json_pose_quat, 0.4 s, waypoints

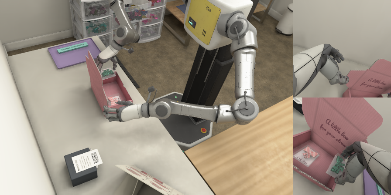R 622 -99 124, -1 0 -100, 100 -2 -1, 74, tips 11 5 134, 25 95 135, 7 96 135, -11 96 131. L 728 199 207, 22 -85 -48, -97 -21 -8, 58, tips 13 -14 134, 25 -87 136, 7 -88 135, -11 -88 132. Base. Camera 1047 842 1095, -41 -52 -75, -86 50 11
{"right": {"position": [0.622, -0.099, 0.124], "rotation": [0.002, -0.713, -0.701, 0.003], "gripper": 0.074, "thumb": [0.011, 0.005, 0.134], "index": [0.025, 0.095, 0.135], "middle": [0.007, 0.096, 0.135], "ring": [-0.011, 0.096, 0.131]}, "left": {"position": [0.728, 0.199, 0.207], "rotation": [0.293, 0.657, -0.556, 0.417], "gripper": 0.058, "thumb": [0.013, -0.014, 0.134], "index": [0.025, -0.087, 0.136], "middle": [0.007, -0.088, 0.135], "ring": [-0.011, -0.088, 0.132]}, "base": [0.000, 0.000, 0.000]}

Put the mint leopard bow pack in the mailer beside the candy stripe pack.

{"right": {"position": [0.629, -0.043, 0.123], "rotation": [0.002, -0.734, -0.679, 0.000], "gripper": 0.060, "thumb": [0.010, 0.018, 0.134], "index": [0.025, 0.089, 0.135], "middle": [0.006, 0.091, 0.135], "ring": [-0.011, 0.094, 0.131]}, "left": {"position": [0.728, 0.200, 0.207], "index": [0.025, -0.086, 0.136], "middle": [0.007, -0.087, 0.135]}}
